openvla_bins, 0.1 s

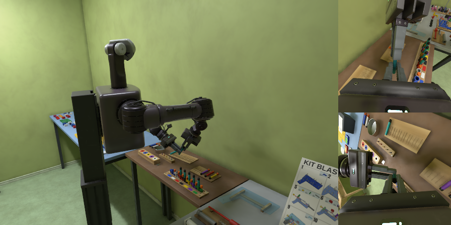R 89 217 1474, -44 75 50, 85 53 -4, 11. L 67 239 1494, 74 62 -26, -50 25 -83, 10. Base. Camera 741, -5 -97 -26

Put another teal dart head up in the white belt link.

128 128 128 128 128 128 20 128 128 128 128 128 128 42 128 128 128
